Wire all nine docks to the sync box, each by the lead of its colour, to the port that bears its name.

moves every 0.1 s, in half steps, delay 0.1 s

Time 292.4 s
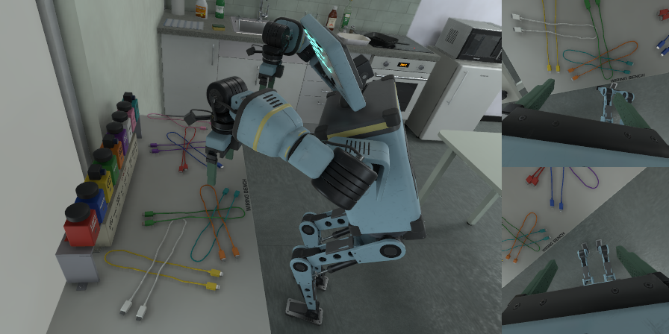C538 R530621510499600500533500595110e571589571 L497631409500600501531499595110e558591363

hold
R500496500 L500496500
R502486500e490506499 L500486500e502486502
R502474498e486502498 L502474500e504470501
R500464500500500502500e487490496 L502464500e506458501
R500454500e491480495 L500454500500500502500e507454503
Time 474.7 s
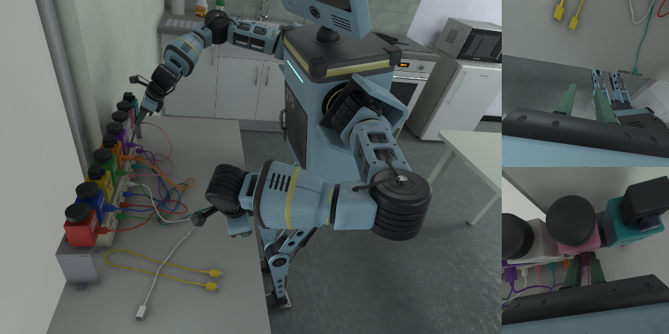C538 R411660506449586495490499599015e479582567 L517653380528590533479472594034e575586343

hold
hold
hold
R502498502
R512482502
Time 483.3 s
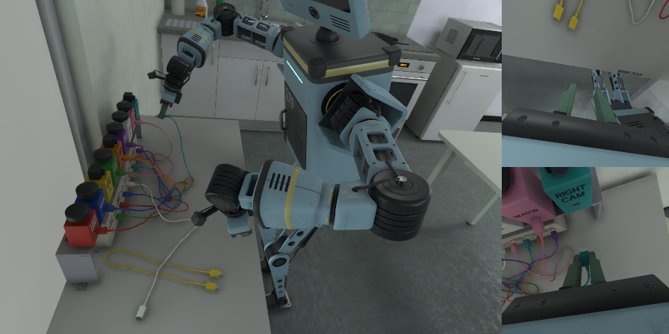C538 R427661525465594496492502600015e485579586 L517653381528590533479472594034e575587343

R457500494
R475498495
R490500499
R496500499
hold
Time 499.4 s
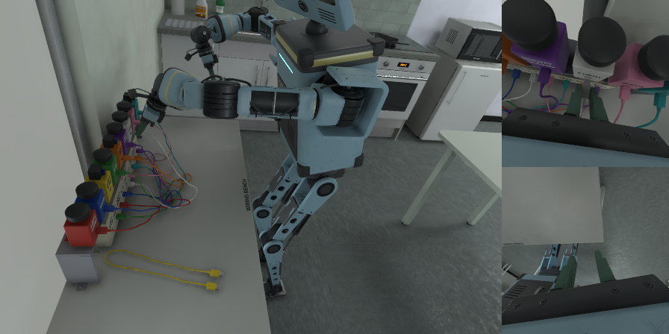C538 R478650591536591478490527596034e522586644 L418662488451587493488501599015e493592435

L481500497500500502500
L475500495499500504500
L467502495499500506500
L469502494
L473502496
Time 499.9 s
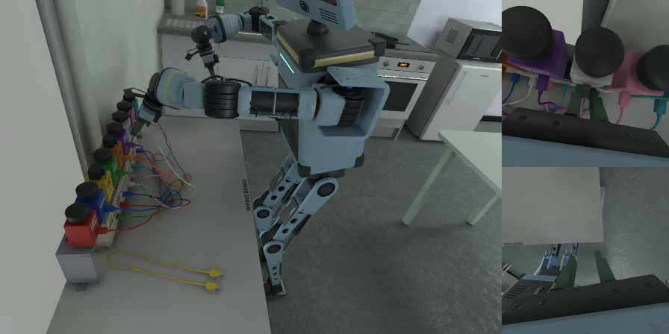C538 R478650591536591478489527596034e522586644 L416662488451587493489502599015e493593438

hold
hold
L471502496
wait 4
L471502496
L484500498501500506500
L494500499
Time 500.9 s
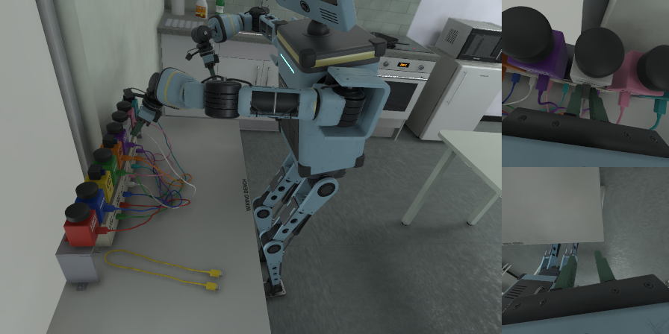C538 R479650591536591478489527596034e522586644 L416662488452587493489502599015e493593438

L496500501501500504500
L496500501
hold
hold
L496500501500500502519
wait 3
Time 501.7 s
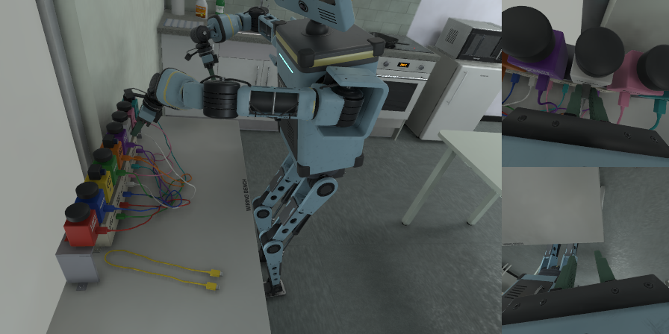C538 R478650591536591478490527596034e522586644 L416662488451587493489501599015e493593437

hold
hold
L502498500
L512482500
L529466504501500496500
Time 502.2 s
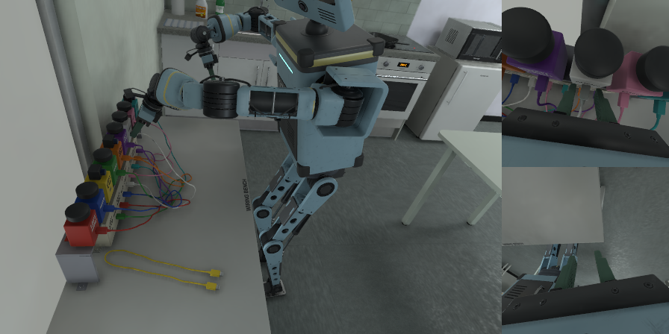C538 R478650591536591478490527596034e522586644 L416662488450586493489501599034e493593437

L564468509504500483500
L594480509504498471500
L607490497505490467500
L604500479504478471500
L584512452502462486500
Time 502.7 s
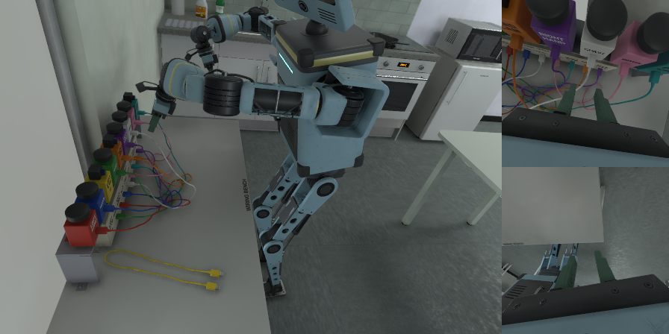C538 R478650591536591478490527596034e522586644 L434656488466594495486500599034e495586428

L559520429500450498500e515490447
L545526417499444504500
L539526416497442507500
L537524416495442507500
L537524418493444505500
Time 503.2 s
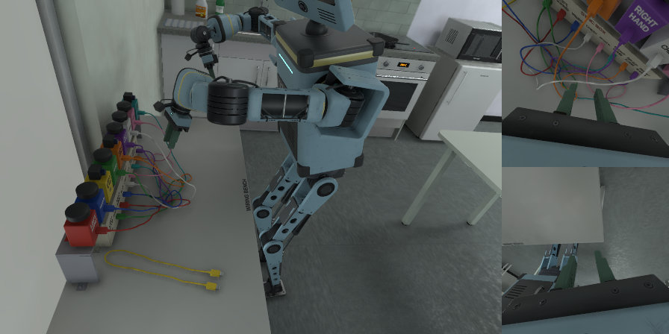C538 R478650591536591478490527596034e522587644 L451661470473594481444500583034e499584414

L539526418493444505500
L539524418493442505500
L541524417492442503500
L541522419490444503500
L541522417490444501500
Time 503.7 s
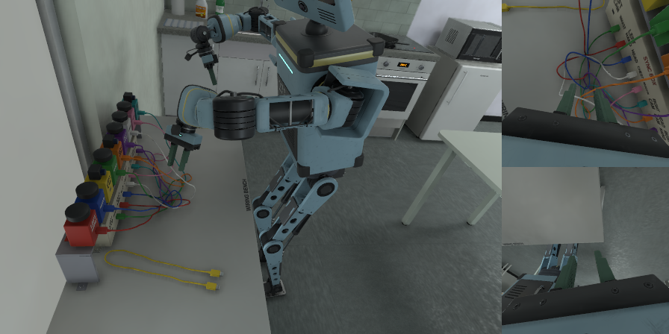C538 R478650591536591478490527596034e522587644 L461667447484591462409501541034e503587404

L541520419490444501500e520508469
L541518419490444499500
L541514419490444499500
L543514421492444497500
L546512423492444497500
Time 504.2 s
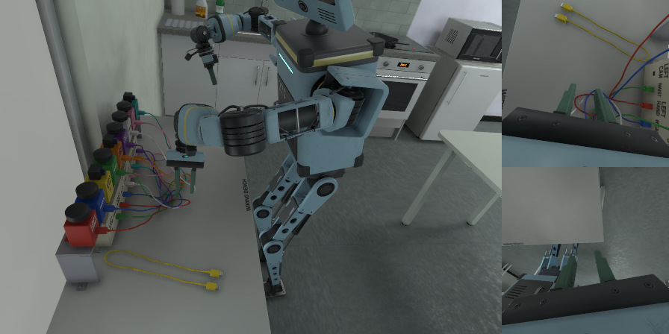C538 R478650591536591478490527596034e522587644 L471672426504587451400501494034e509591394

L548512423492444497500
L550512426491444495500
L554514428491444493500
L555516430493444493500
L552520428493444493500
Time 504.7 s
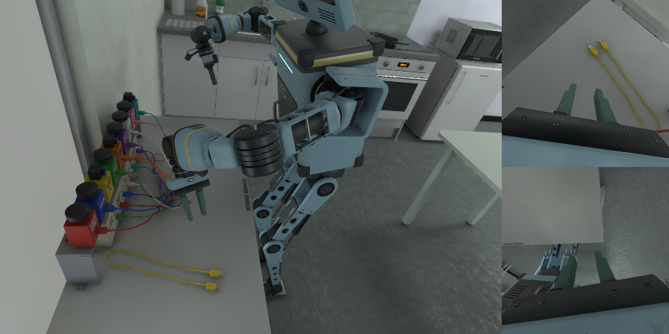C538 R478650591536591478490527596034e522587644 L486676403536582455421501439034e519594384

L546526429495444493500e533514475
L538534428495446493500e526518482
L527538432495448493500e515526492
L520538443497456492500
L512530456499466494500
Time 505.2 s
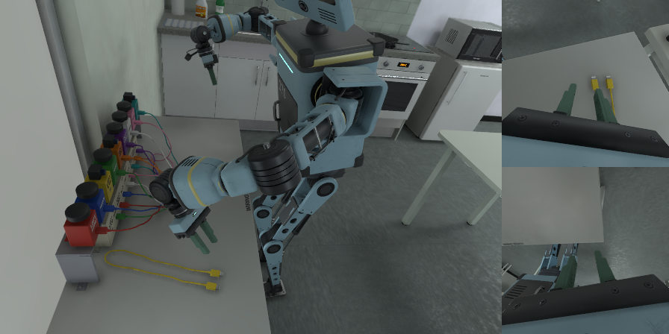C538 R478650591536591478490527596034e522587644 L497684383561576476463501407034e527600377

L508520471499478496500
L504512483500488498500
L501506494500494500500
hold
hold
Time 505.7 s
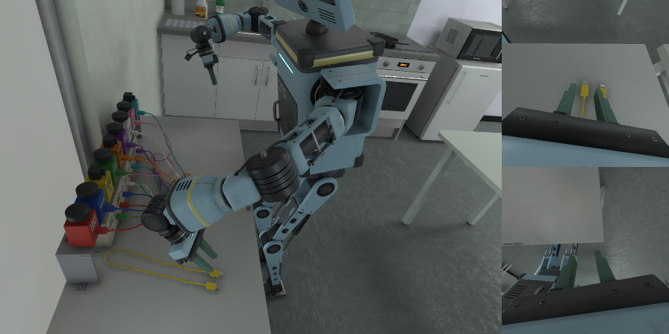C538 R478650591536591478490527596034e522587644 L499689376567574489482501402034e527605378

L500500498
hold
hold
hold
L506516497498492498492
L511532494497484496500
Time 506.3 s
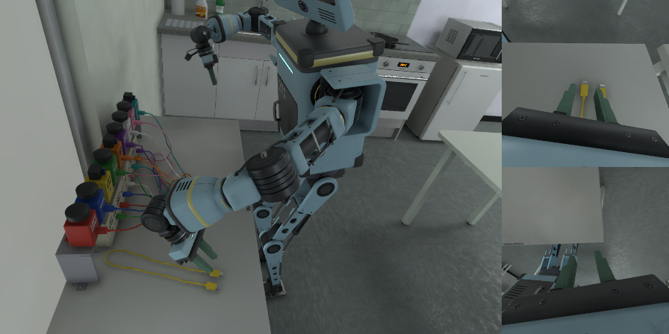C538 R478650591536591478490527596034e522587644 L499689376567574489482501402034e527605378

L509536495497486496500
L504528497
L500524500500498500500
L500522500
L500514500
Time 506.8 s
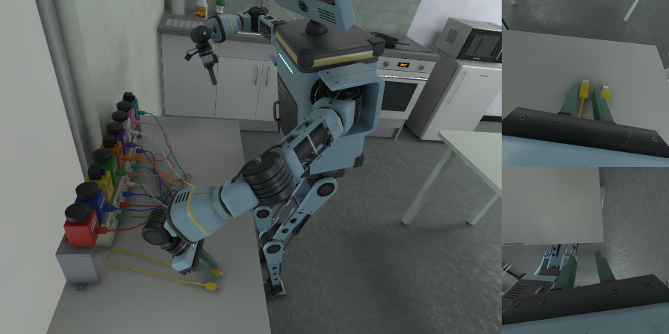C538 R478650591536591478490527596034e522587644 L501697375569572494491500400026e525611381

hold
hold
L500504500500500500474
hold
hold
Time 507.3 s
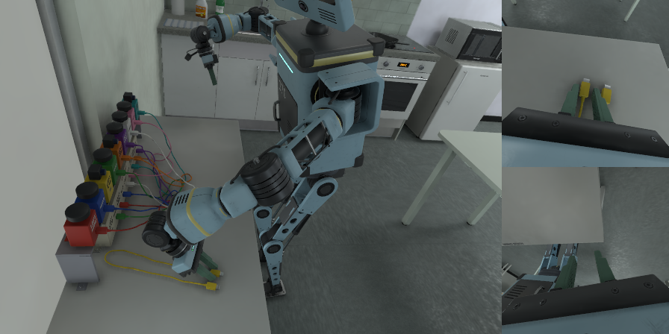C538 R478650591536591478490527596034e522586644 L501698375569572494492500400018e525612382

hold
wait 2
L502476500
L500450500500504500500
L492436501500520500500
L486444504500538500500
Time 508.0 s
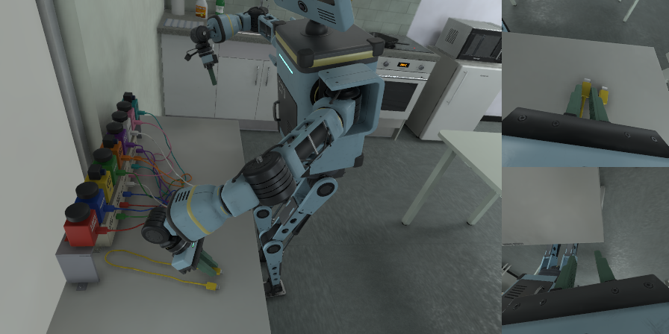C538 R478650591536591478490527596034e522587644 L501693375569572493490500400015e526608379

L480462503500550500500
L476482503500556498500
L475492506500558498500e483478508
L475492506500558500500
L473492506500558500500
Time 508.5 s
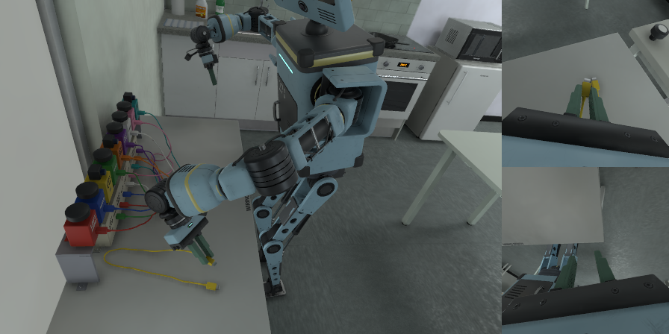C538 R478650591536591478490527596034e522587644 L495684376559572463447500415015e524600379

L471492506498558500500
L471494506498558500500
L471496508500560500500
L471498510500560500500
L469498508500558500500e515500490
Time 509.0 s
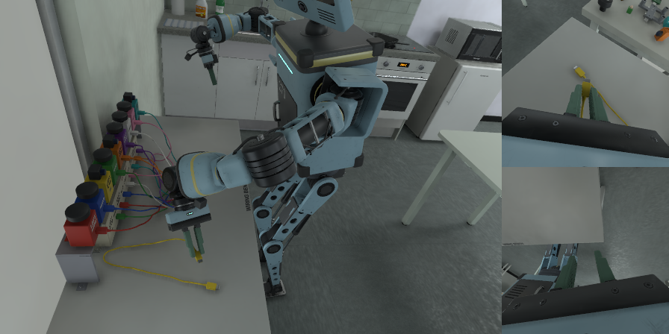C538 R478650591536591478490527596034e522587644 L487682378529572437409500458015e523595379

L467500511500558500500e520504487
L469502512500558500500e524508484
L469502512500558500500e524504482
L470504514500558500500
L468504517500560502500
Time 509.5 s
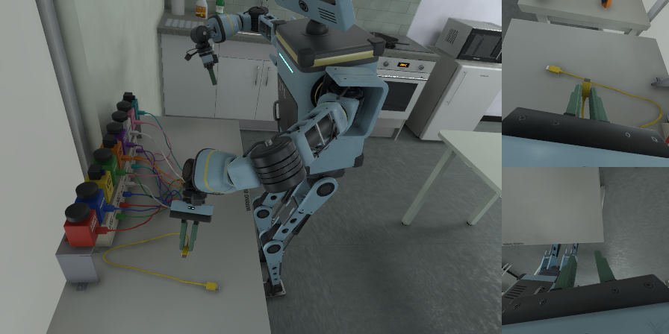C538 R478650591536591478490527596034e522586644 L479682381492572431401500512015e528596376

L468504517500558502500e530500482
L470508516500558500500e535508479
L470510518500560500500e541512478
L473510520500560500500e545516477
L475508520500556502500e548518479
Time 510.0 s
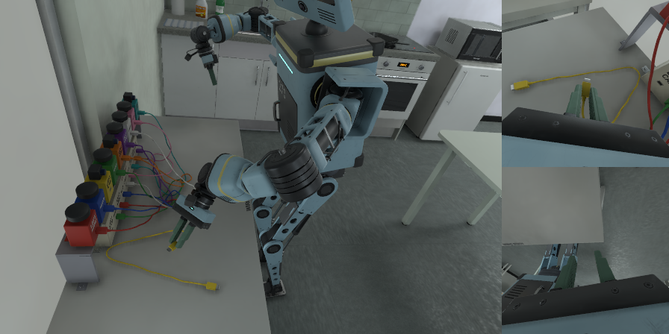C538 R478650591536591478490527596034e522587644 L470684386456572447423500564015e536597371

L484506514500536502500e533514487
L491500505500518500500
L494502503500510500500
L496504503500508500500
L497502505500508500500e510508497
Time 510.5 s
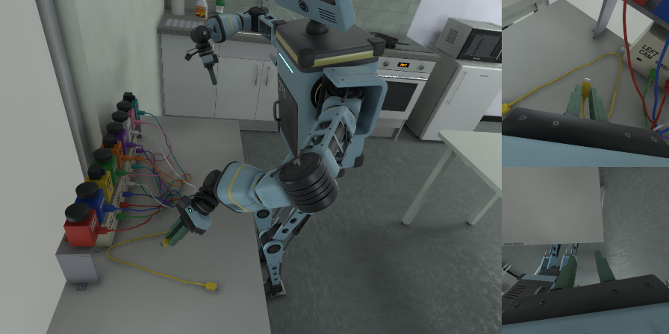C538 R478650591536591478490527596034e522586644 L466685389441572463446500584015e544599367

L496500503500508500500e516514496
L495502507502508500500e518520495
L492504515502510500500e526538496
L493504511502510500500e538554497
L495498497500508500500e548554497
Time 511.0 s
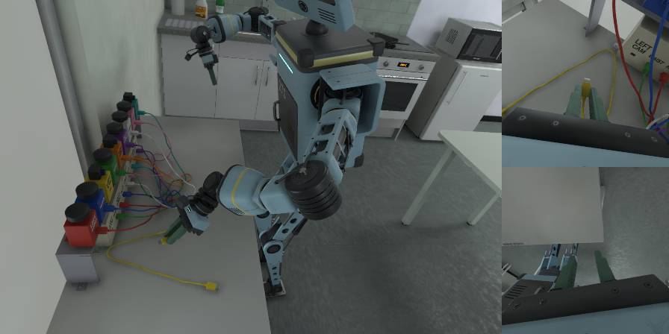C538 R478650591536591478490527596034e522587644 L464686392439573468454499589015e548604366

L496498499498510500500e545556502
L491498507498510502500e540560509
L495502505500508502500e540562512
L493502497498514502500e540548510
L481510507498534502500
